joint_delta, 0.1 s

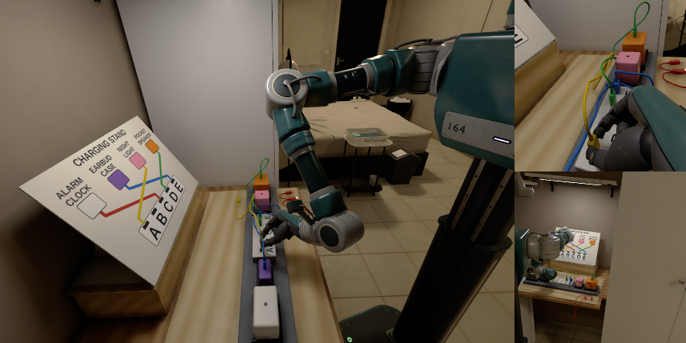R joints 85 13 -134 103 -123 103 45, 490 -145 99, 67 -23 -70, -29 -96 4, 4, tips 15 34 124, 16 60 125, 7 45 64, -10 42 57, -22 42 52. Torso joints 843. Base. Camera 629 282 556, -25 -84 -49, -95 31 -5

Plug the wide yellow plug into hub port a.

R488499513478509503524496t501508499i501493498m500500500r500500500l500500500 B500500500
